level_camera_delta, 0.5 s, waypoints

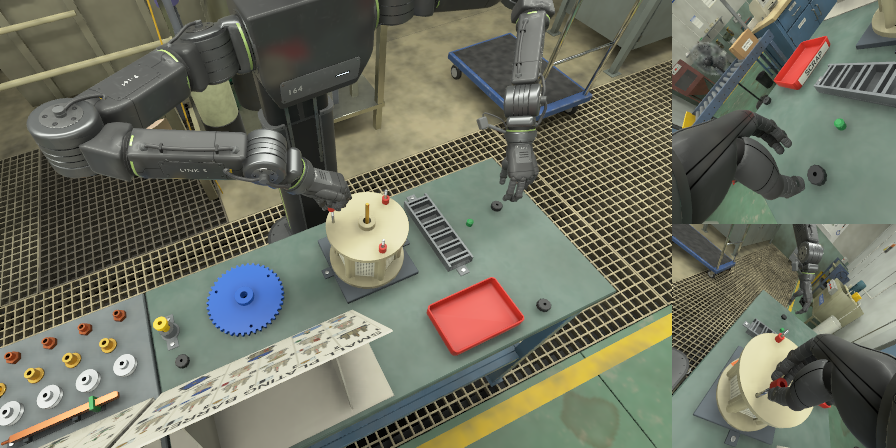R -46 622 475, 0 100 0, 97 0 24, 8, tips 14 29 105, 20 48 106, 5 51 105, -8 36 48, -18 35 44. L 363 743 596, 0 100 0, -6 0 100, 37, tips 12 -15 105, 20 -64 105, 6 -64 106, -9 -34 55, -18 -33 50. Base. Camera 824, -5 82 57, 100 6 0

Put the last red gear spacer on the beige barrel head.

R500519501500500500492t500509497i499495498m500496498r500500500l500500500 L500500500500500500501t500500500i500500500m500500500r500500500l500500500 B500500500
